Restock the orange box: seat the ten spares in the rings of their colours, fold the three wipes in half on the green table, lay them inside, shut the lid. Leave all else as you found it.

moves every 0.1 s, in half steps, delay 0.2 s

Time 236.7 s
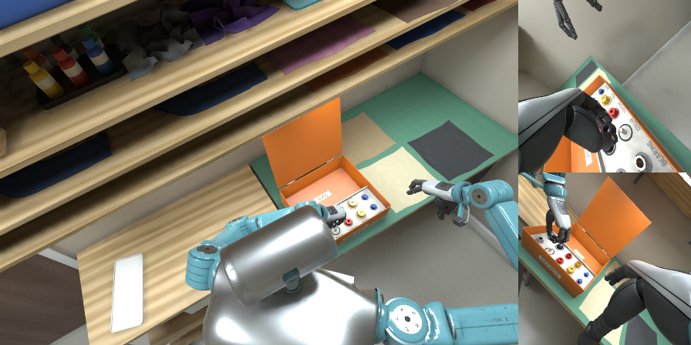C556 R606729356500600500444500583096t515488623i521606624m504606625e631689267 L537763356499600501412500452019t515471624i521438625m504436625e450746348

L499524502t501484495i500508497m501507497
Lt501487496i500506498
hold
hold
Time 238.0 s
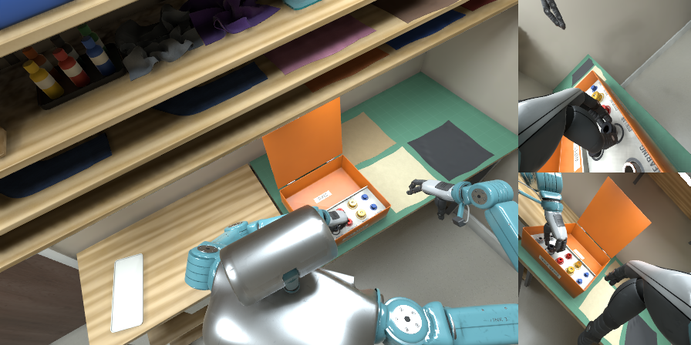C556 R606729356500600500444500583096t515488623i521606624m504606625e631689267 L538772356500600500412500452020t515472624i522438625m505436625e448749345

L500508500
L500508500
L500508500
L500508500
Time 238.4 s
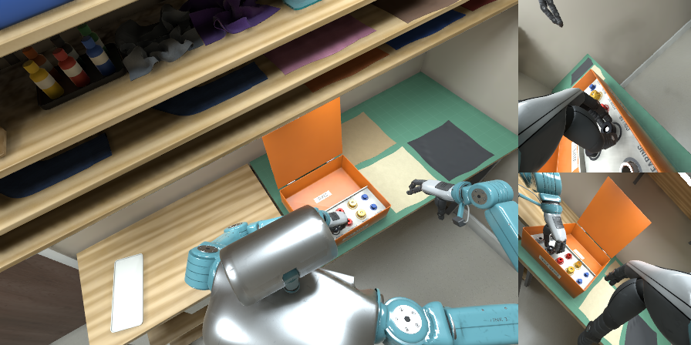C556 R606729356500600500444500583096t515488623i521606624m504606625e631689267 L538774356500600500412500452020t515472624i522438625m505436625e448749344

L500508500
L500506500
hold
hold
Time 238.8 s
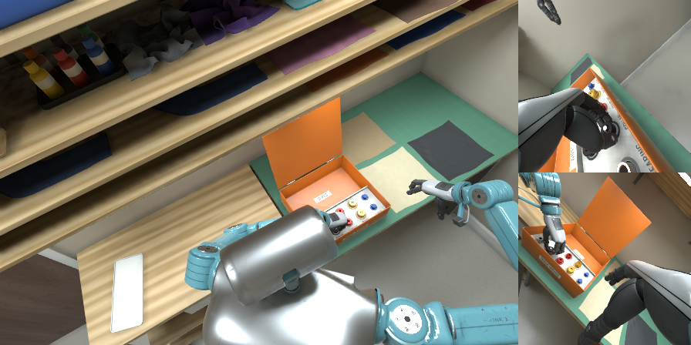C556 R606729356500600500444500583096t515488623i521606624m504606625e631689267 L538776356500600500412500452020t515472624i522438625m505436625e447750344

Lt501490498i499505499m500505498
Lt500497499i500502499m500502499
Lt500501500i500499500m500499500
Lt500501500i500499500m500499500
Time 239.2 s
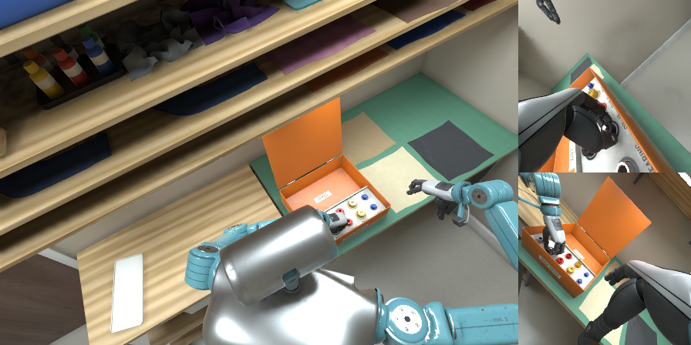C556 R606729356500600500444500583096t515488623i521606624m504606625e631689267 L538776356500600500412500452020t515472624i521437625m504436625e447750343

L498500499t500501500i500498500m500498500
Lt500502500i500498500m500498500
Lt500505500i500494500m500494500
Lt500504500i500494500
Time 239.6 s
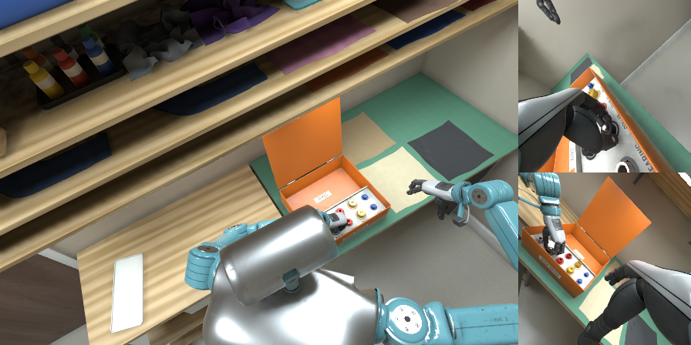C556 R606729356500600500444500583096t515488623i521606624m504606625e631689267 L538776356500600500412500452024t515474624i522435625m504433625e447750343

Lm500497500
hold
hold
hold
R480502504t500502501i500498501m500497500 L500478500t500503500i499497500m500497500
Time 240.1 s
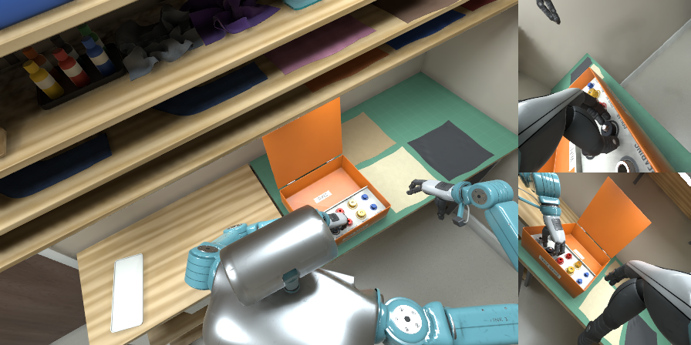C556 R606729356500600500444500583096t515488623i521606624m504606625e631689267 L538776356500600500412500452034t515478624i522429625m504428626e447750343

R456506507500502500500t500508501i500492501m500492500 L499454502t500504500i499496500m500496500
R434514512500510500500t500511501i500489501m500488500 L490426506
R421520515500520500500t500512500i500487500m500488500 L477412511
R415522514500530500500t500512500i500489500m500488500 L462424519500492500500e490472538
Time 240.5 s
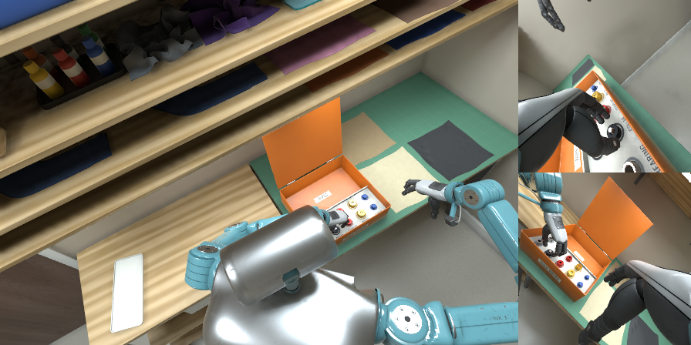C556 R600729357500600500446500584092t515493624i521599626m504601625e631689269 L538770356500600500412500452040t515481624i521426625m504425626e448749345

R417524515500534500500t500512500i500489500m500488500 L451450527500482500500e471468541
R421524515500536500500t500514500i500488500m500488500 L448476533499472502500e464480527
R424528514500536500500t500512500i500489500m500488500 L449490531499466502500
R427530513502536501500i500496500m500498500 L451496532500464500500
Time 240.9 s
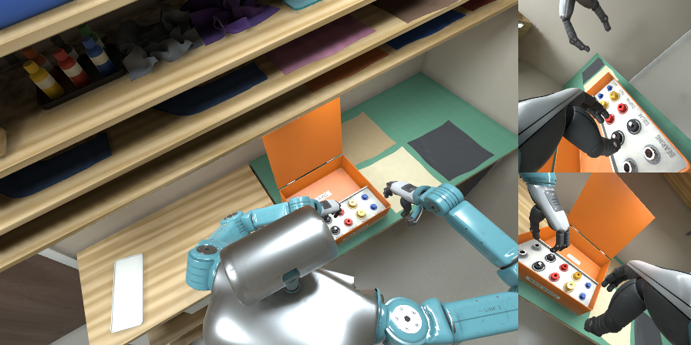C556 R581735360500600499467501595057t515511624i521582626m504583625e630691278 L528756362501600501419501442042t514482624i521425625m504425626e444743353

R429532514502536501500t500499500i500499500m500499500 L449498535500462500500
R433534514502538501500t500501500i500498500m500497500 L446498538499462502500
R437538514500538500500t501510499i500491499m500494499e466524579 L445498540499462502500
R443540512500536500500t500501500i500498500m500498500 L444500542500462500500
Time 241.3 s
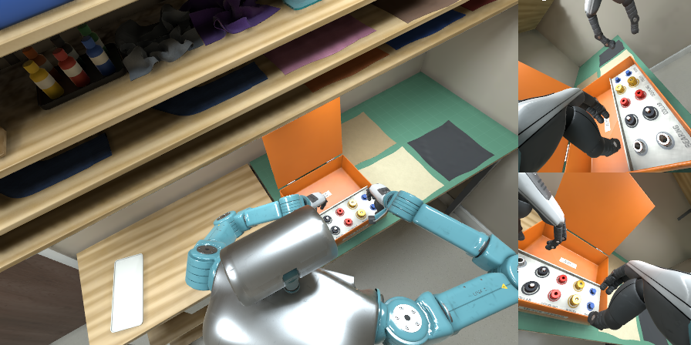C556 R566742363500600500493500600047t515516624i521577626m504578625e625696293 L517755369500600500437500422042t514482624i521425625m504425626e438744352

R447540512500534500500t500506499i500496499m500497499 L443500543502464501500
R457540510502532501500t499497500i500503500m500501500 L447500541502468501500
R467536508502528501500 L456500536500472500500
R478528505500520500500 L466500528500478500500
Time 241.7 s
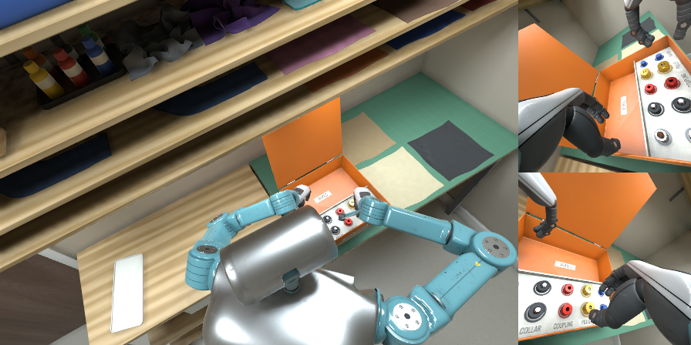C556 R555750366500600500518500598036t515522624i521572625m504574625e616703308 L505755378500600500459500409042t514482624i521425625m504425626e432744351

R485520504500514500500 L474500521499484502500
R492510503 L486500511
R496504500500502500500
hold
